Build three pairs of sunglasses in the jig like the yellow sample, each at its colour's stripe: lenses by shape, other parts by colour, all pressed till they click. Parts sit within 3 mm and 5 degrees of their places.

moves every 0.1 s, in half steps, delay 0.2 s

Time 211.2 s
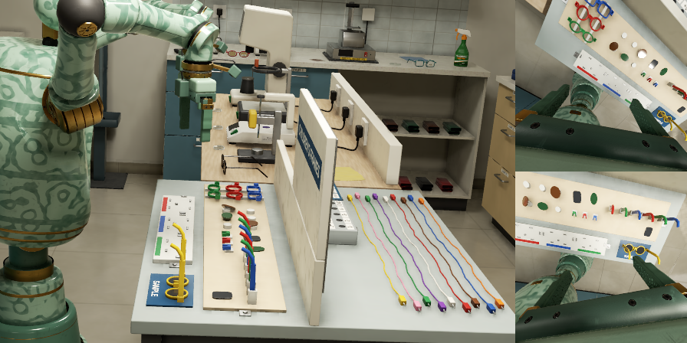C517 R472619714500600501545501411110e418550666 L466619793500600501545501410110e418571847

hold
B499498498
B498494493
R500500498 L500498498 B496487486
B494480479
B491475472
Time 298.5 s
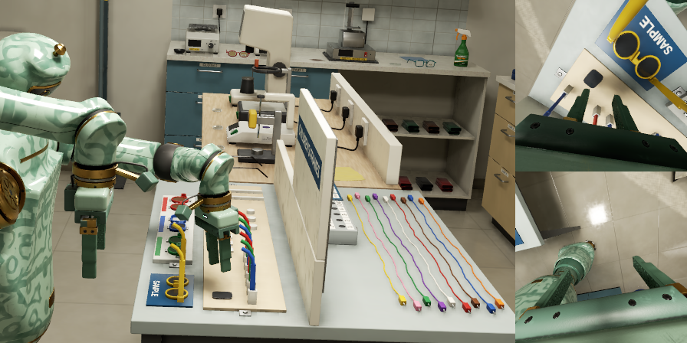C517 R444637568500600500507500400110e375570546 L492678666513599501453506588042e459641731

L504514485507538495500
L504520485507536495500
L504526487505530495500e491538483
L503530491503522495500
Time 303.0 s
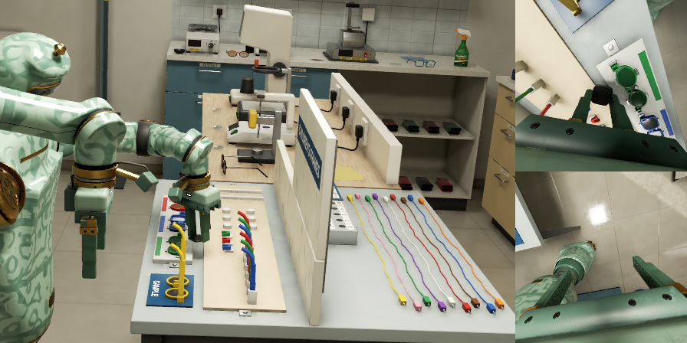C517 R444637568500600501507501400110e375570545 L477681719509599511423500563032e437637775

L470498604504460499500
L470500604504460499500
L470500604504460499500
L470500604504460499500
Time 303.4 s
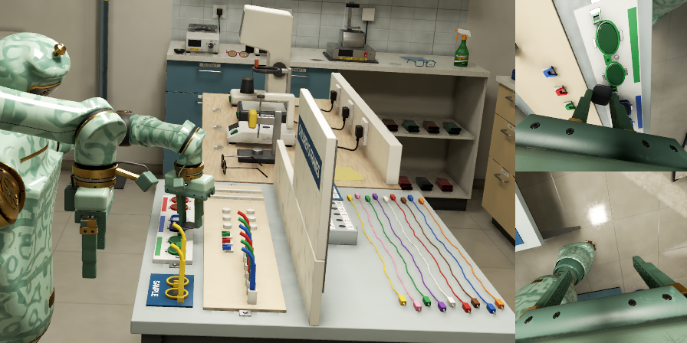C517 R444637569501600501507501400110e375570546 L469681743505599515407500536032e417634789

L471502600504462499500
L472506592504464499500
L478512566504468499500
L488516540504476499500
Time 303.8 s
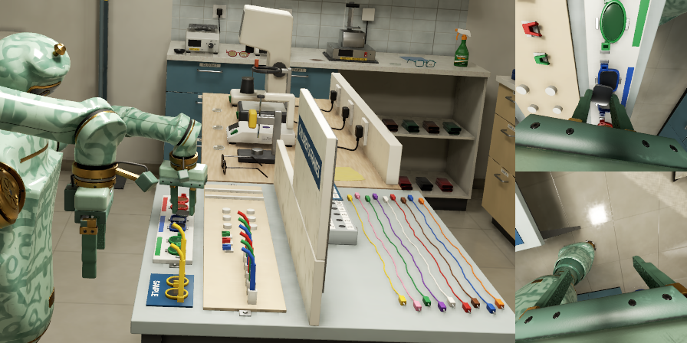C517 R444637569501600501507501400110e375570546 L463682764501598517400499508032e401631795

L495512519504488499500
hold
hold
hold
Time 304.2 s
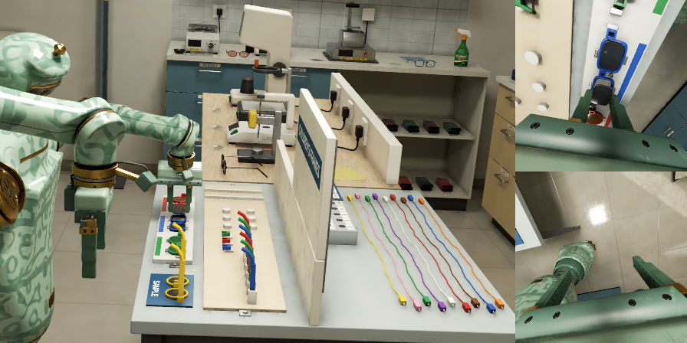C517 R444637569501600501507500400110e375570546 L461684772499598520400500494032e398631796

hold
hold
L500498498
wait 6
L500510498
L500520498
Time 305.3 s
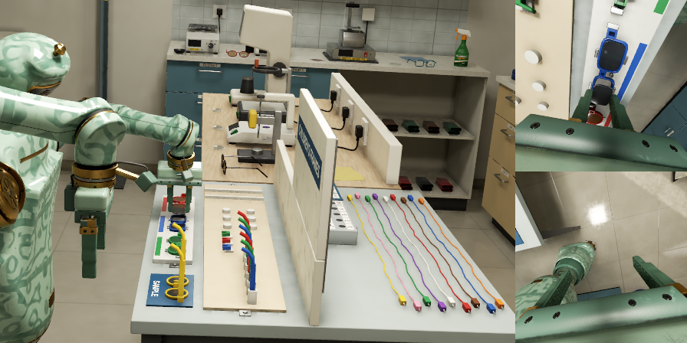C517 R444637569501600500507500400110e375570546 L461684771499598520400500494032e398631796

L500522500
L500516500
L500508500
hold
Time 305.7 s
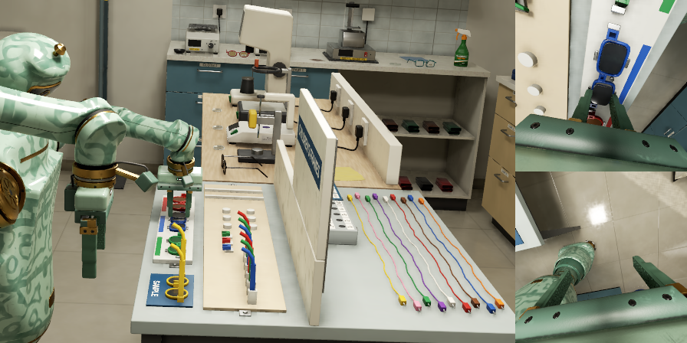C517 R444637569501600500507500400110e375570546 L461688771499598520400500494032e399632796

hold
L498502500500500502510
L498502500500500502505
L500502500500500500500
hold
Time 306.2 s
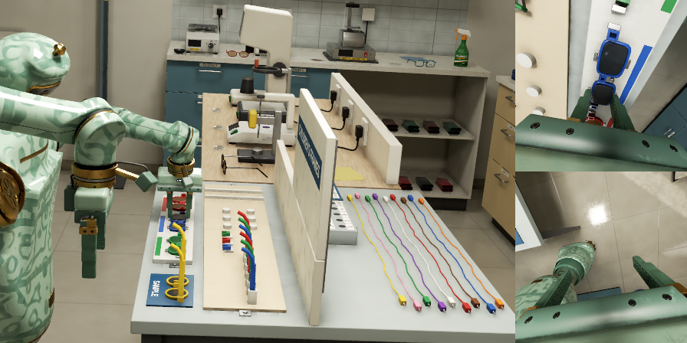C517 R444637568501600500507500400110e375570546 L461688771498598520400499494042e399632796

hold
hold
L500500498490500500500
L499498496478500499500
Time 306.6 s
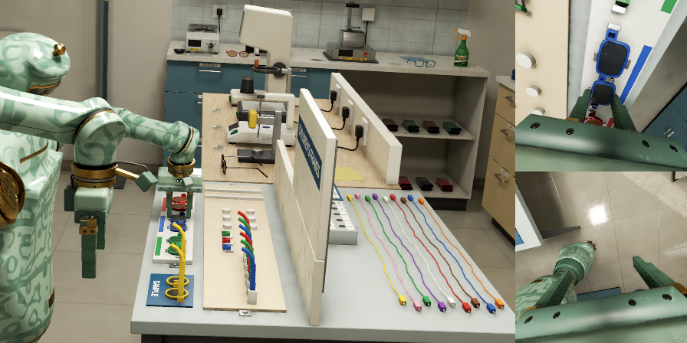C517 R444637568501600500507500400110e375570546 L461688771498598520400500494037e399632796

L499494496471500498500
L499492496473500496500
L500494498483500497500
L500496500494500499500
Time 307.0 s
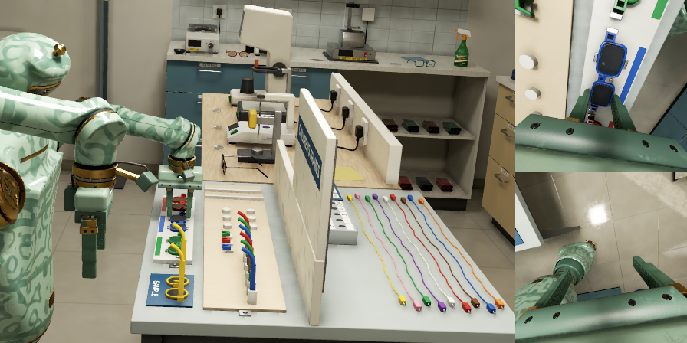C517 R444637569501600500507500400110e375570546 L461688770499600503400500494037e395630797

hold
L500500500500500500463
hold
hold
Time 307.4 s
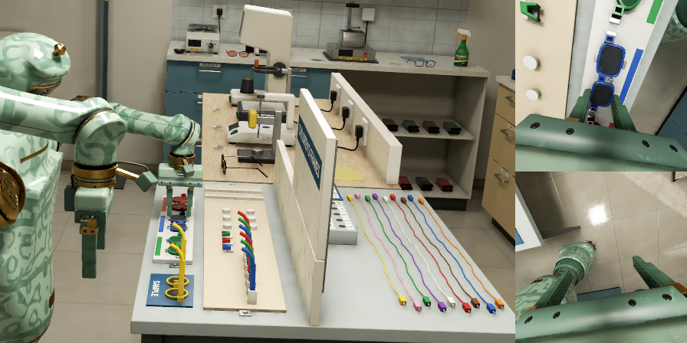C517 R444637569501600500507500400110e375570546 L461687770500600500400500494032e394630797

hold
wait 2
L498504500
L498508498
L500512498
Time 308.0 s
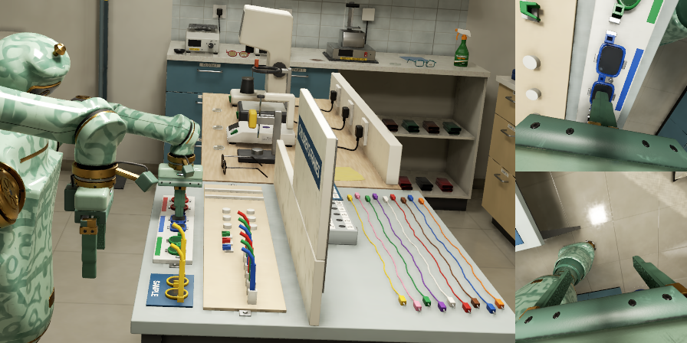C517 R444637569501600500507500400110e375570546 L461688770500600500400500494000e394630797

L500514500
L500516500
L500522500
hold
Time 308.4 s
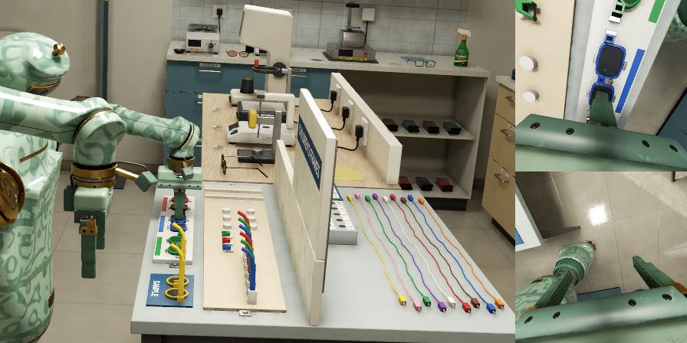C517 R444637568501600501507501400110e375570546 L461689770500600500400500494000e394630797

L500520500
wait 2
L500498500
L500476500498498502523
L508464497500488500500
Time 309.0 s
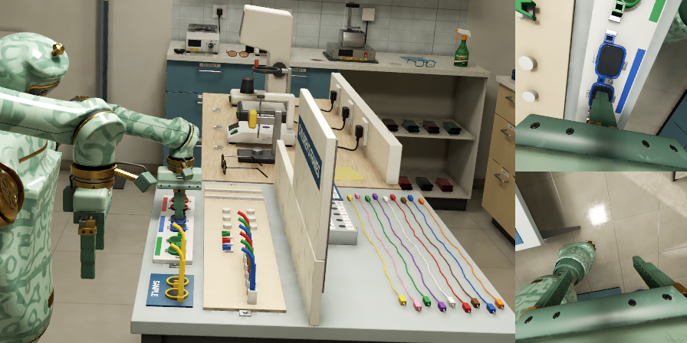C517 R444637568501600501507501400110e376570545 L461689770500600501400500494000e394630797

L513466490500476498500
L520478483500466498500
L525486482500462498500
L529492481500462500500
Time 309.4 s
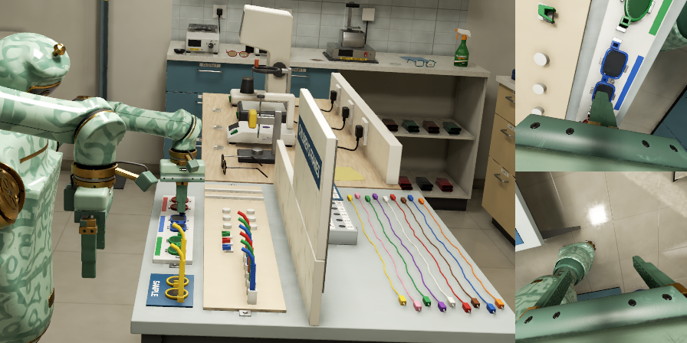C517 R444637568501600500506500400110e375570546 L463683768501600500402501479010e396630796

L529494481500462498500
L529498479500462498500
L529498479500462498500
L531500479498462498500
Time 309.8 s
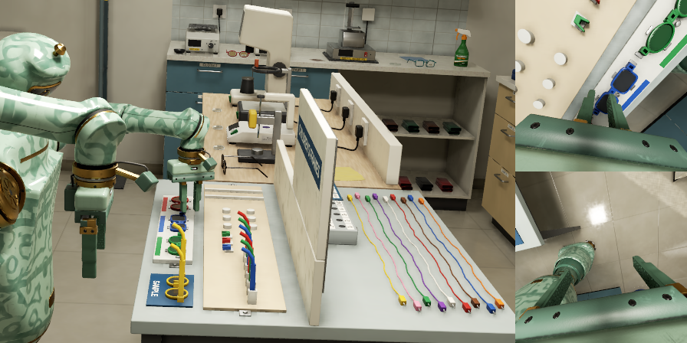C517 R444637569501600500507500400110e375570546 L469682765502600501410502456023e402631795

L531500477498462498500
L531500477500462498500
L531498479500462498500
L531498479498462498500
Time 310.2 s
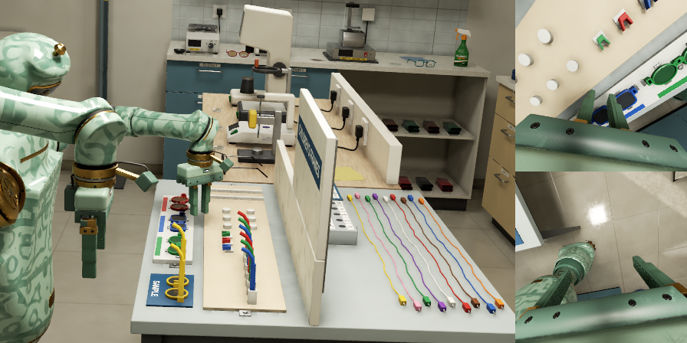C517 R444637569501600500507500400110e375570546 L476682760503600500428502431023e410633792

L531498479497462496500
L531498479499462496500
L529500479500462498500
L529500479498462498500
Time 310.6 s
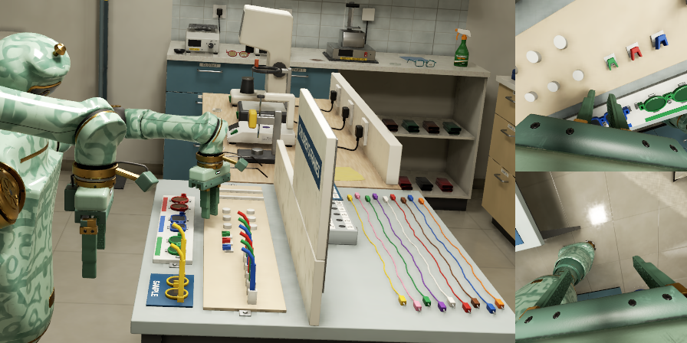C517 R444637569501600500507500400110e375570546 L482682756504600500447503415023e415633790

L531500479498462498500
L529500479498462498500
L529502479498462498500
L527502481497462496500
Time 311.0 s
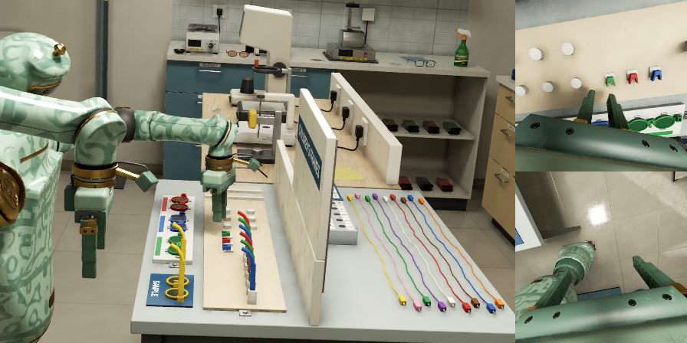C517 R444637569501600500507500400110e375570546 L488682752505600501473502404023e422633787

L525506482497464496500
L520508487498470498500
L513510490498478498500
L505506495500488498500
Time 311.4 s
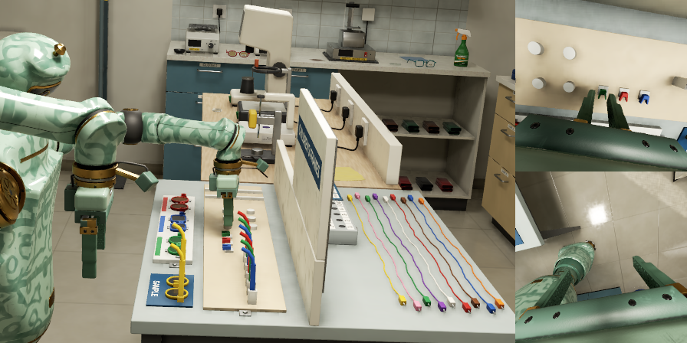C517 R444637569501600500507500400110e375570546 L495683748506600501501501400023e428633783

hold
L500500500500500500500
hold
hold
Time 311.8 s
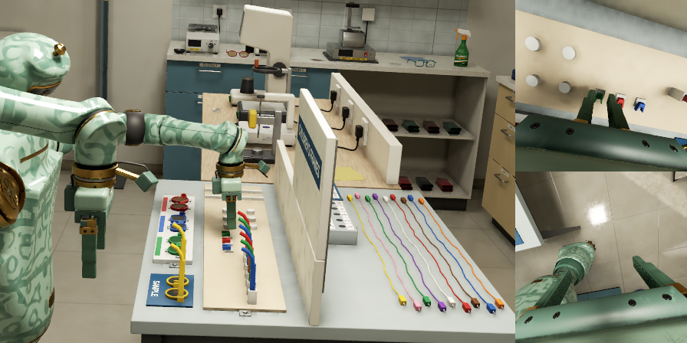C517 R444637569501600500507500400110e375570546 L495684747507600501507500400023e429634782

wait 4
L500510502500502500500
L500520502
L500524502500502500500
L502518500
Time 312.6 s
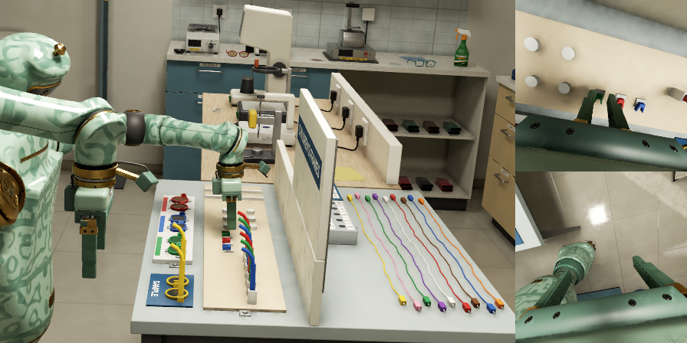C517 R444637568501600500507500400110e375570546 L496686747507600501506500400023e429635782

L500512500
hold
L500500500
hold
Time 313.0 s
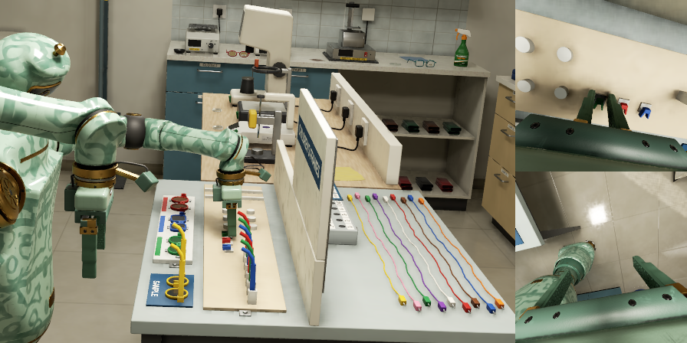C517 R444637569501600500507500400110e375570546 L496689747507600501505500400023e429636782

L500500500500500500477
hold
hold
hold
hold
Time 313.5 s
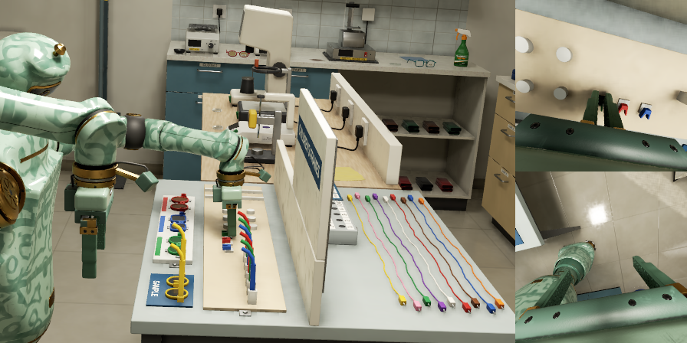C517 R444637568501600500507500400110e375570546 L496690748507600501505500400011e429636782

hold
L498490500
L496478499
L486458490
L474446476500500502500
L452454453499500504500
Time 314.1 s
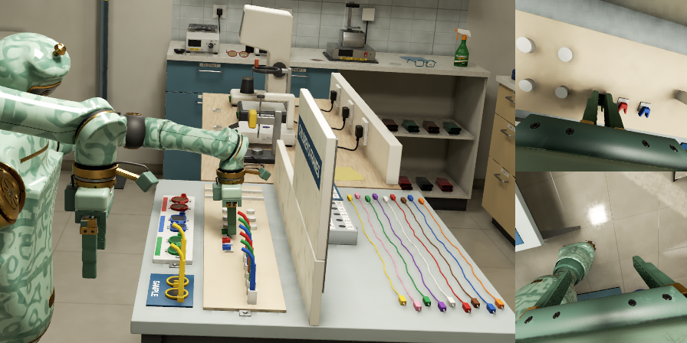C517 R444637569500600500507500400110e375570546 L496688748507600501505500400012e429635782

L431474434499500508500
L419490424499500508500
L419498426499498508500
L431506438499498508500
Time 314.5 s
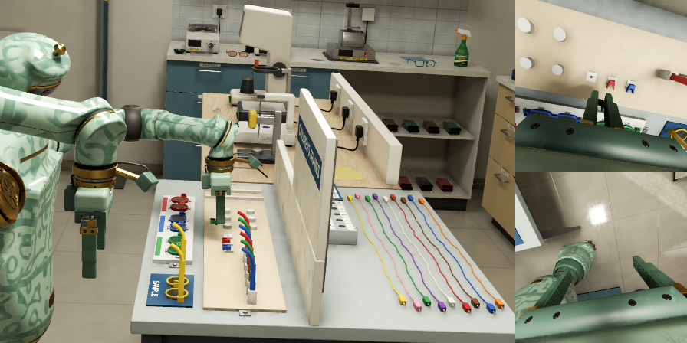C517 R444637569500600500507500400110e376570546 L485679737505600501505500400012e428630783

L450514453
L472510474499500504500
L488504490
hold
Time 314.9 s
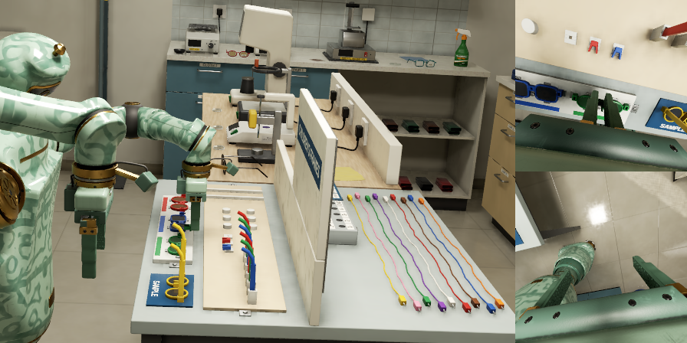C517 R444637568500600500507500400110e376570546 L473680726501600501507500400012e429629783

hold
hold
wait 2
L490510500500498500500
L482522499
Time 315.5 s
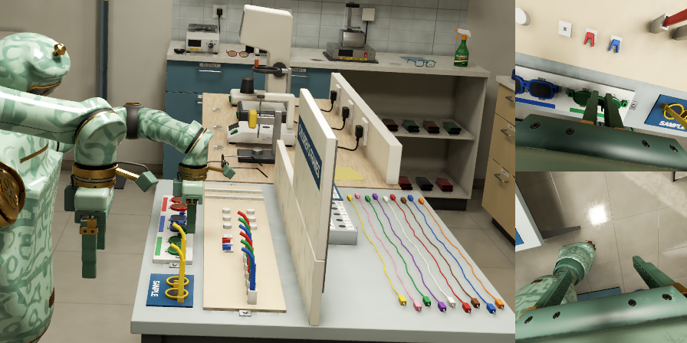C517 R444637569501600500507500400110e375570546 L472681725500600500506500400012e429629783

L478526499500498502500
L480524499502496502500
L490518500
L498514500
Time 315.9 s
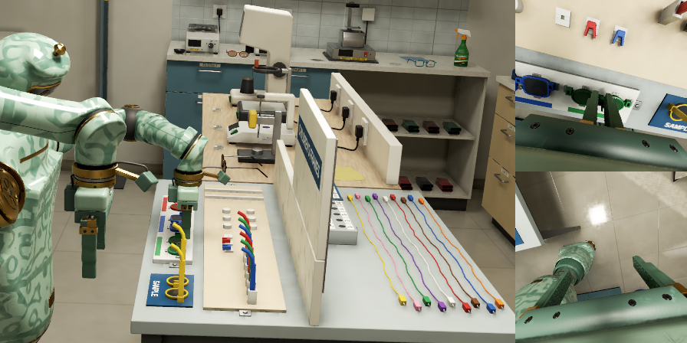C517 R444637569501600500507500400110e375570546 L468685724499600501508501400012e427631783

L500510502
L500508500
L500504500
hold
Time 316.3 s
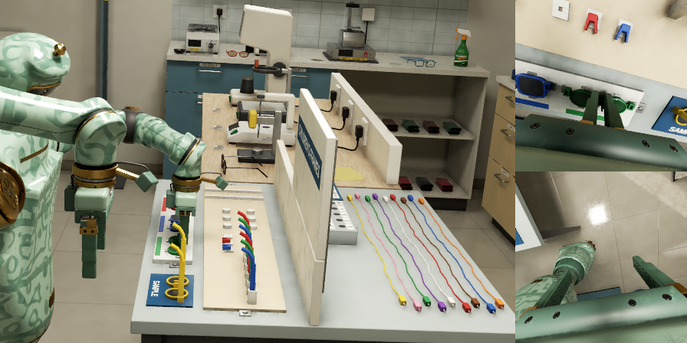C517 R444637569501600500507500400110e375570546 L468688725499600501509501400012e427632783

hold
hold
hold
L498500502
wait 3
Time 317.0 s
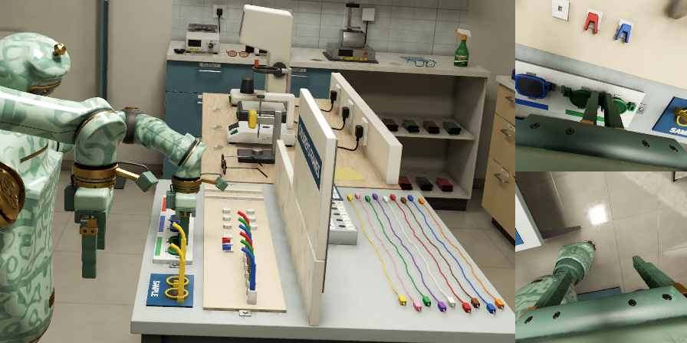C517 R444637568501600500507500400110e375570546 L468688725499600501509501400012e427633784

L498504500
L498510500
L498514500
L498518500
L498520500
L498518502
hold
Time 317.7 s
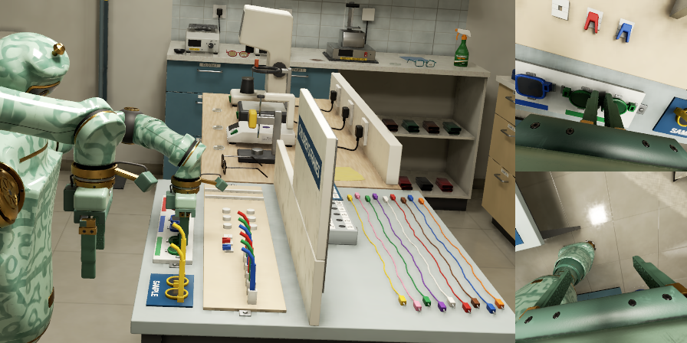C517 R444637568501600501507501400110e376570546 L468688725500600501509501400012e427633784

hold
L498506502
L498496502
L498494502
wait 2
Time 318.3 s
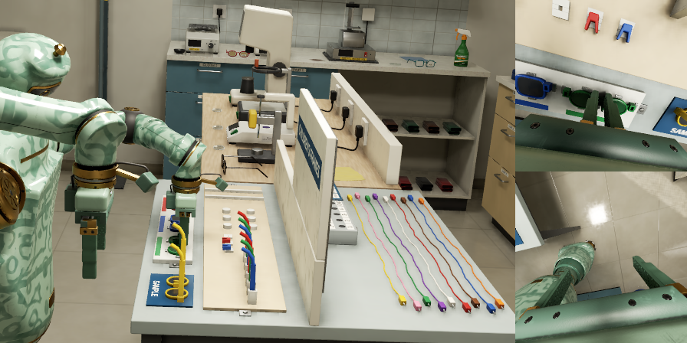C517 R444637569500600500507500400110e375570546 L468688725499600501509501400012e427632784

L498498500500500500500
hold
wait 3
L500502500
L500502500500500500510
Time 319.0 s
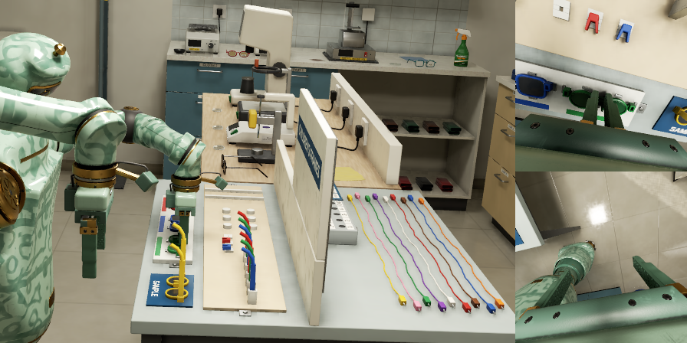C517 R444637568501600500507500400110e375570546 L468688725500600500509500400012e427632784

L498502500500500500508
hold
hold
hold
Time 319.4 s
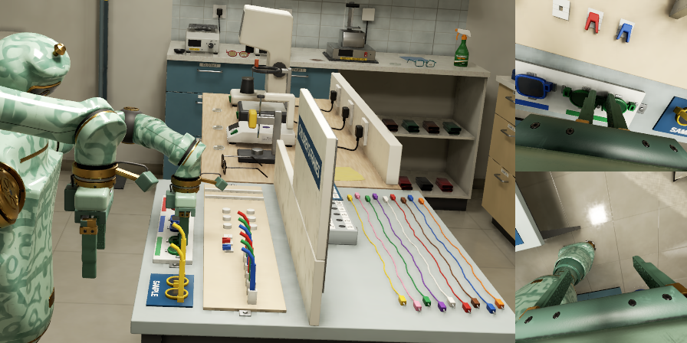C517 R444637569501600500507500400110e375570546 L468688725500600500509501400020e427633784

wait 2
L500486500
L506474501500500500503
L538470500499502496500
L575478500497502494500
L604488502495502493500
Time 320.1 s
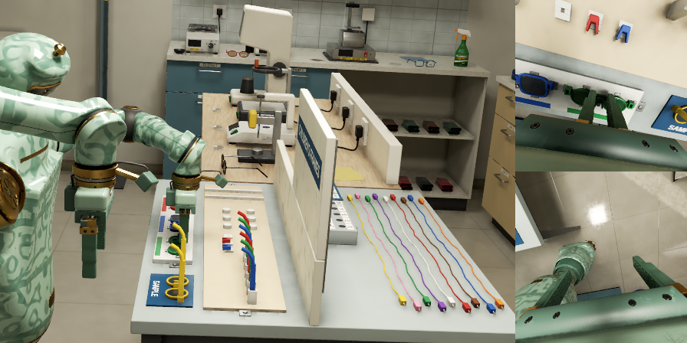C517 R444637569501600500507500400110e375570546 L469685725500600500509500400023e428631783

L612496503494502491500
L595504501494504491500
L571510501497502492500
L538508500
